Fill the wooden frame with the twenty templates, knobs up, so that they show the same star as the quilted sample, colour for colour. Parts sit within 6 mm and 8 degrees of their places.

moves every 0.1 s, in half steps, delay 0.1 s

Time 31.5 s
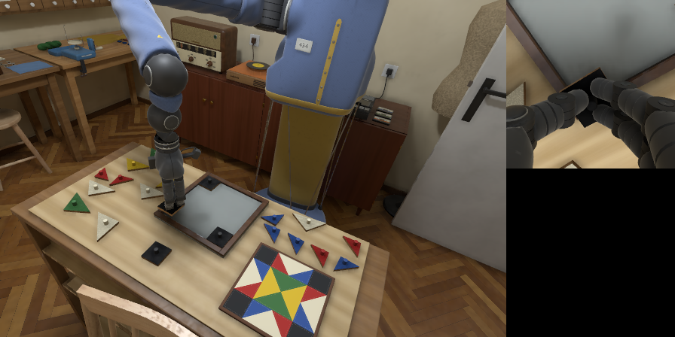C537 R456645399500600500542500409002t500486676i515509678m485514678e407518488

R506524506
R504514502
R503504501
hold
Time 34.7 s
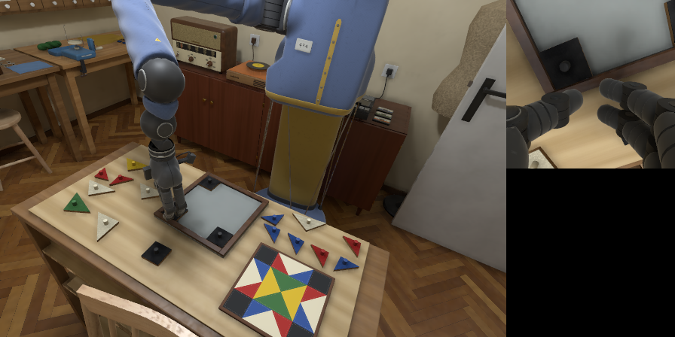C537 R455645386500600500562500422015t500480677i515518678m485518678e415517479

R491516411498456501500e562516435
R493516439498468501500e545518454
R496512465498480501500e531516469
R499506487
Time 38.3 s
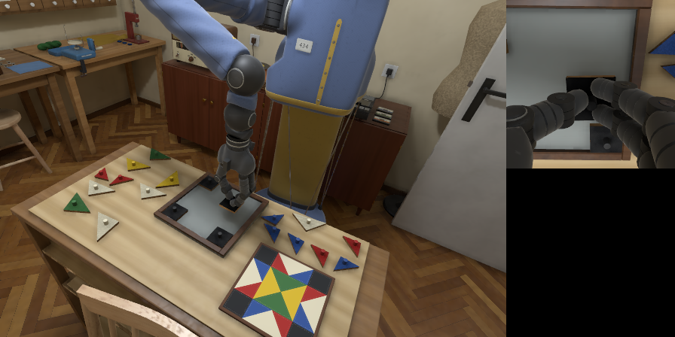C537 R501643406499600499583500445002t500486676i515509677m485513679e425512469

R553518541502502499500e513516483
R534524527
R517524513
R507524505
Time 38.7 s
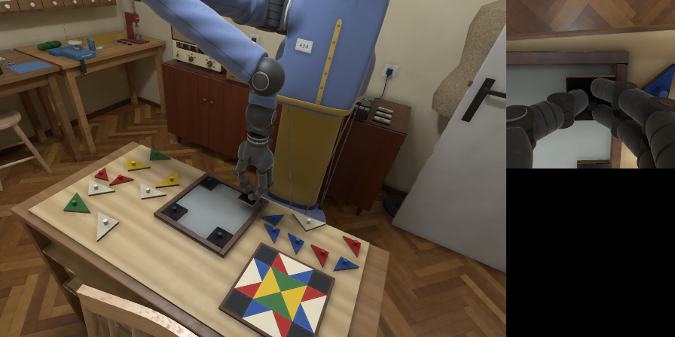C537 R513647416500600500582500443002t500486676i515509677m485513679e429515466

R503514501
hold
hold
R503498501
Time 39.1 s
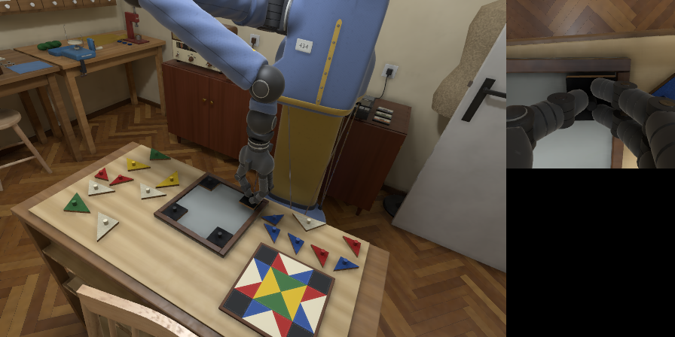C537 R513650417500600500582500443002t500486676i515509677m485513679e429518465

Rt500502500m500496498
R501506502
R501512502
R503512501
R504506500
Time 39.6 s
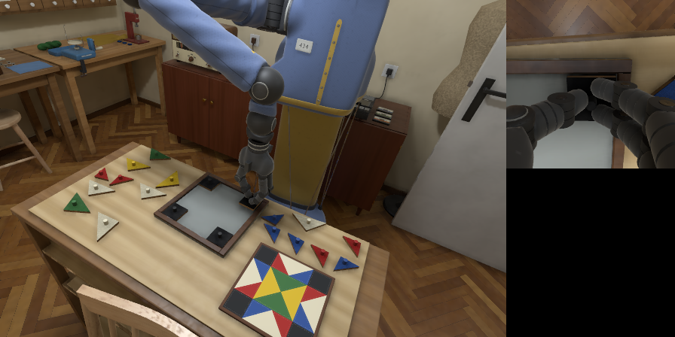C537 R513652417500600500582500443002t500486677i515509677m485512678e429519464

R505502502
R506502503
R505502502
R503502501
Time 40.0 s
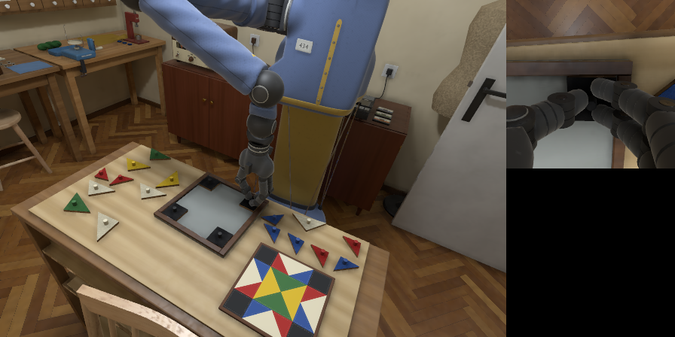C537 R514654417500600500582500443002t500486677i515509677m485512678e429520464

hold
R503500501
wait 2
Rt500501500m500498500
R503498501t500501500m500500501
Rt500498500i500502500m500502500
Rt500497500i500503500m500503499
R504496502t500496500i500505500m500504499
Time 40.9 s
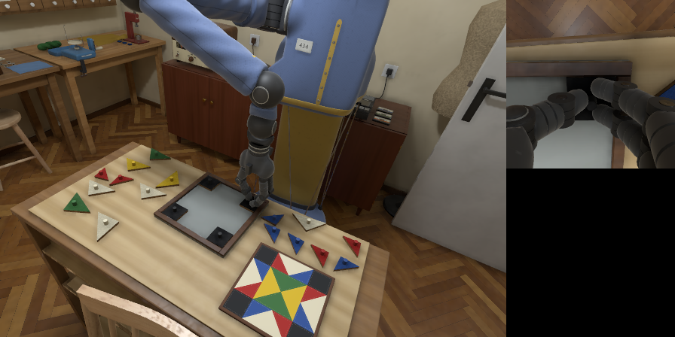C537 R514654416500600500582500443003t500486677i515510677m485513679e429520464

R504492502t500494500i500507500m500505500
R501482502m500503500
R503472501t500498499
R511462499500502500500i500502501e504474502
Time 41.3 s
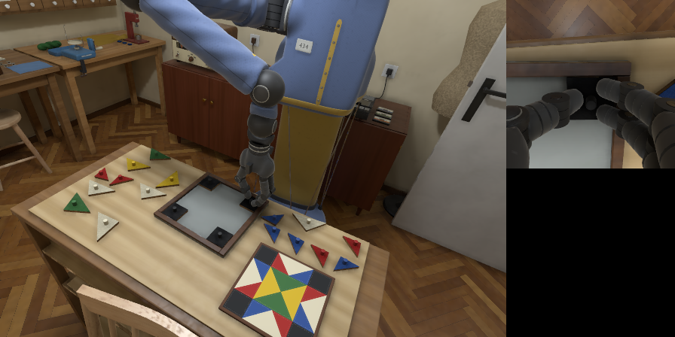C537 R514653417500600500582500443015t500480677i515516677m485518678e429520464

R524458493500504500500t500501500
R545466486500506500500
R568478478500508500500
R590488468500510500500e569502447
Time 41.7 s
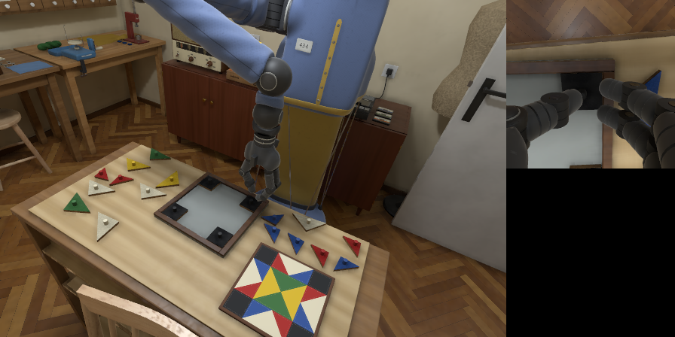C537 R519645415500600500581500441016t500480676i515518678m485518678e432515462

R606496463501512502500
R616504462500514500500
R617510463500514500500e590526440
R603516467500512500500e588522448
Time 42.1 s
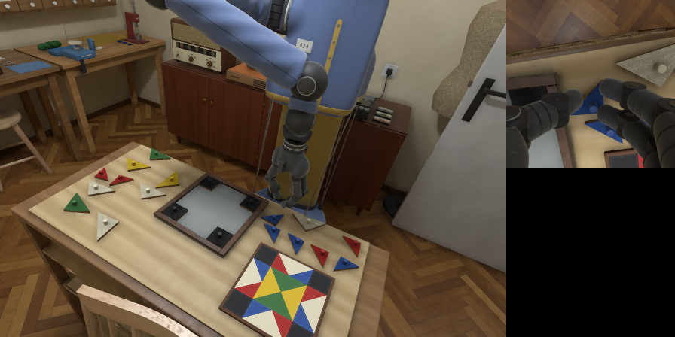C537 R539644408500600500575500434015t500480677i515518678m485518678e450516450

R585516472497510499500
R559518483497506499500
R536512491497504499500
R518506495
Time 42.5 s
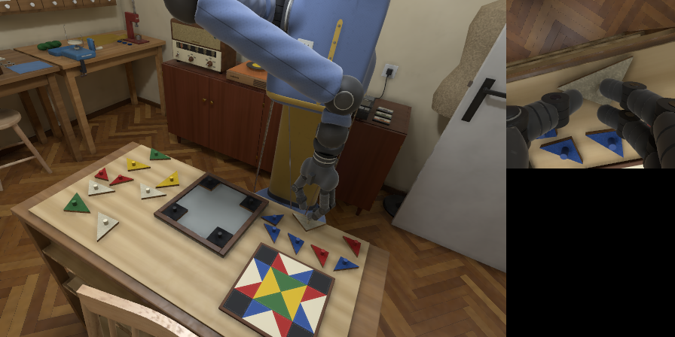C537 R557648402500600500571500429015t500480677i515518678m485518678e466521441

hold
R503498501500500500500
hold
R503500501
R503512501
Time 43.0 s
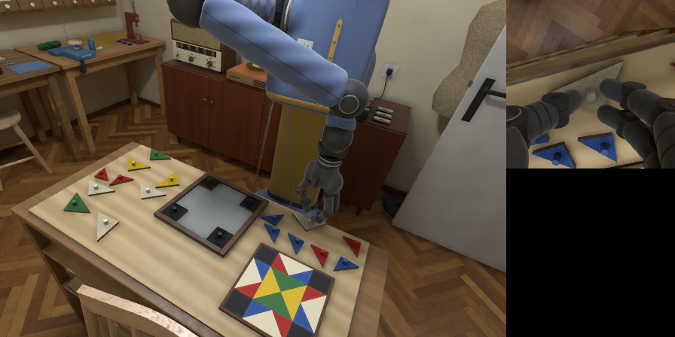C537 R560649401500600500570500428015t500480677i515518678m485518678e468522440

R503524501
R502526499
R502520499t500504500i500495500m500496500
R503512501t500505500m500495500
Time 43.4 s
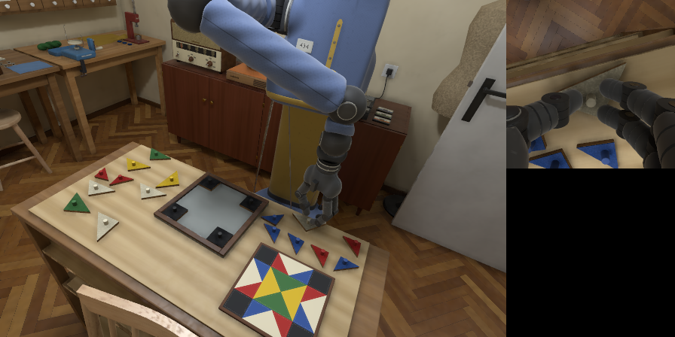C537 R560654401500600500570500428015t500480677i515518678m485518678e468525440

R501508502t500505500i500494500
Rt500505500i500494500m500495500
R503500501t500505500i500494500m500495500
Rt500501500i500498500m500499500
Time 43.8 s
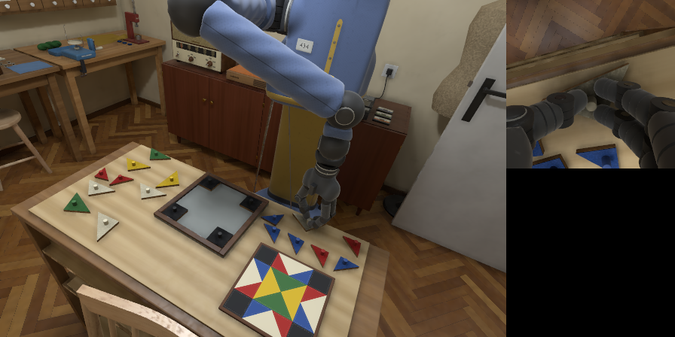C537 R559656401500600500570500428005t500486677i515512678m485514678e468527439

Rt500502499i500499499m500498499
hold
hold
R503486501
R501472502e498480504
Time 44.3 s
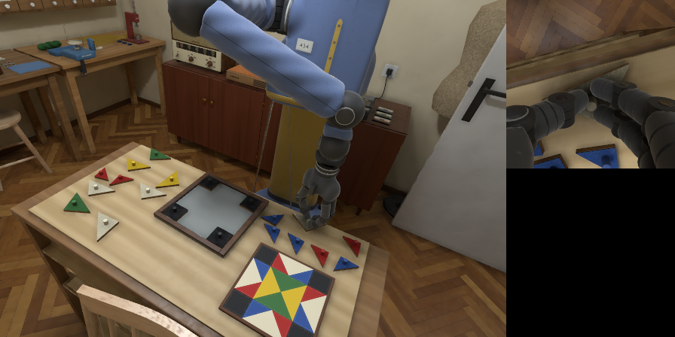C537 R559656401500600500570500428002t500486677i515509678m485513678e468527439

R496458505
R484454509500502500500
R464458518
R444466527500504500500
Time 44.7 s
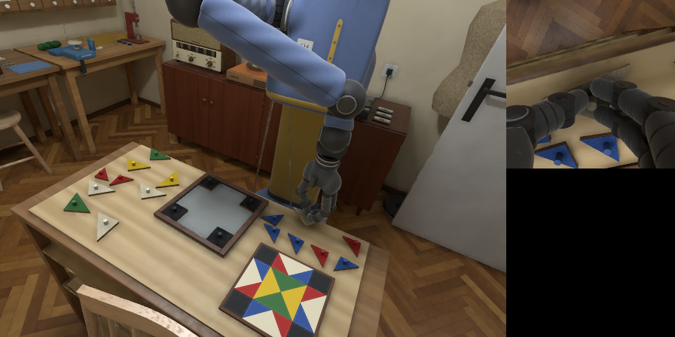C537 R558649402500600500569500428002t500486677i515509678m485514678e466521441

R423476535500506500500e424484541
R411484541501508502500e415484548
R401490545501510502500e412490555
R398496547503510501500e408496561
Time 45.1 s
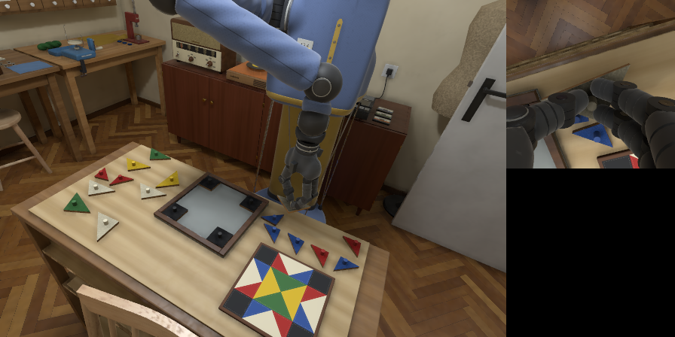C537 R542643408500600499566499425002t500486677i515509678m485514678e450517449

R395498546503508501500e407498567
R396498548500508500500e410500572
R398498547501508502500e413500574
R402500546501508502500e421502575
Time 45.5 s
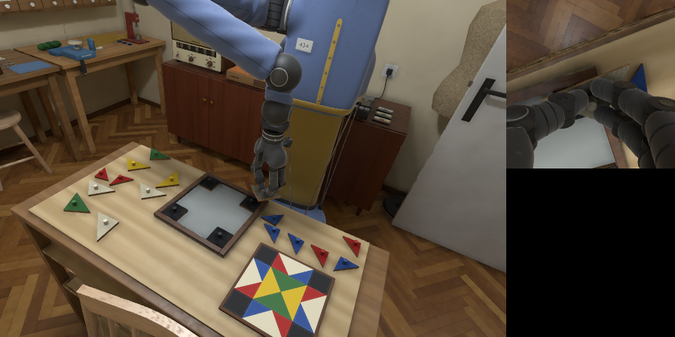C537 R520643418501600499561499421002t500486677i515509678m485514678e431516463

R416504538501508502500e432508566
R431510532501506502500e443508558
R451518523501504502500
R471522514
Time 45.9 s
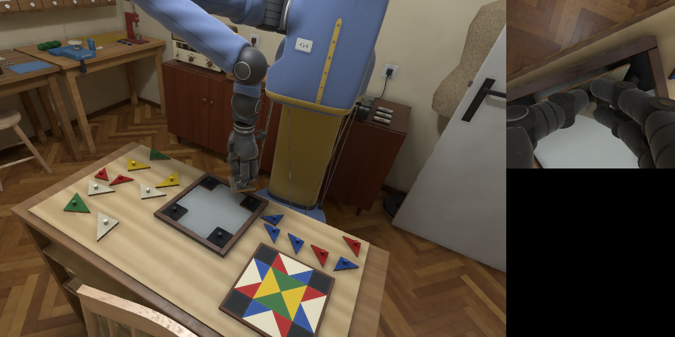C537 R501644426500600499557499418002t500486677i515509678m485514678e416517478

R490524506501502502500t500503499i500499500m500497499
R499524503
R503514501
hold
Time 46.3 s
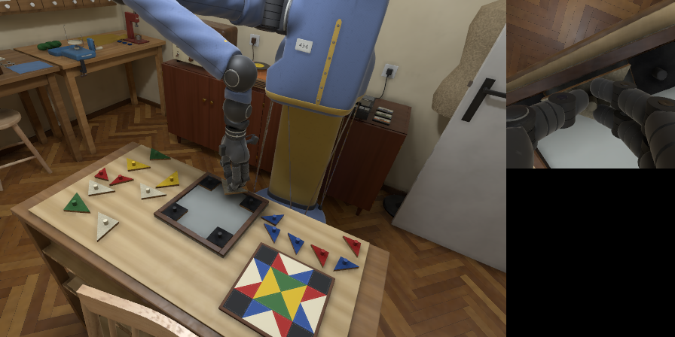C537 R497650428500600500556500417002t500487677i515509678m485514678e413520480

hold
hold
R501500502500498500500
R502502503
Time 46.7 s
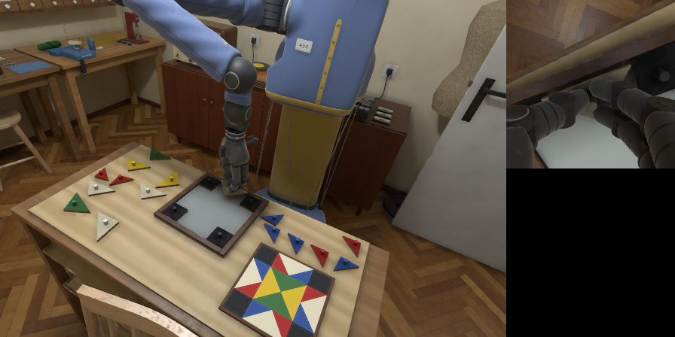C537 R497650428500600500556500417001t500487677i515508678m485514678e413521479

R502506503
R503508501
R503508501
R504506502
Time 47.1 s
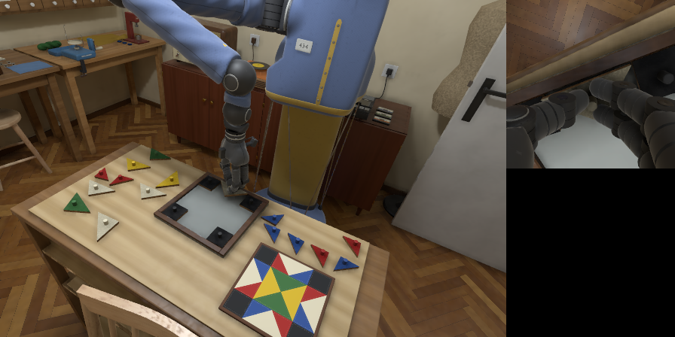C537 R496652428500600500556500417001t500487677i515508678m485514678e413522479

R505504504
R505502504
R504502502
R503502501
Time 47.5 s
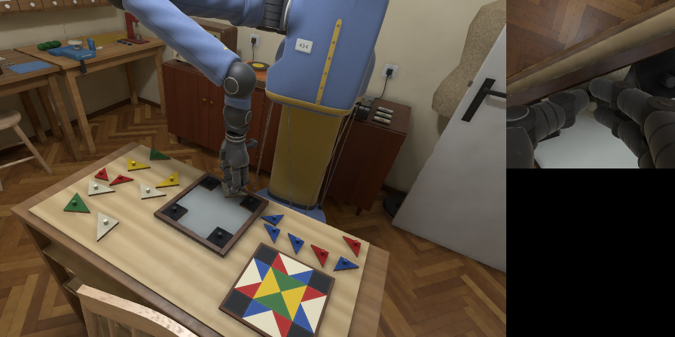C537 R497654428500600500556500417001t500487677i515508678m485514678e413523479

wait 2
Rt500501500m500498500
R503498501t500499500m500499500
Rt500498500i500502500m500502500
Rt500497500i500503500m500503500
R503496501t500496500i500505500m500505500
R503492501t500494500i500508500m500506500
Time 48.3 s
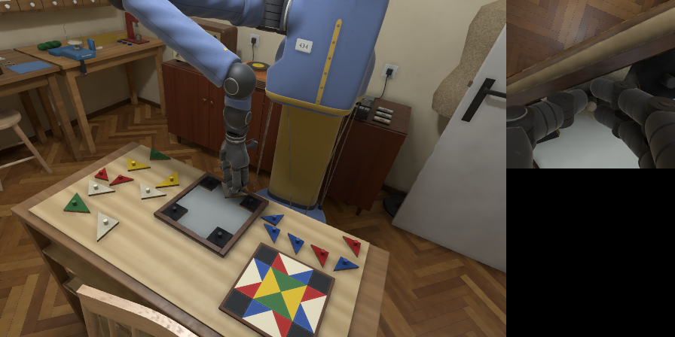C537 R497654428500600500556500417004t500485677i515510677m485515678e413523479

R503482501m500504500
R501472502t500498500i500505501m500501500e493480511
R492462502e491474517
R479458500e484474525
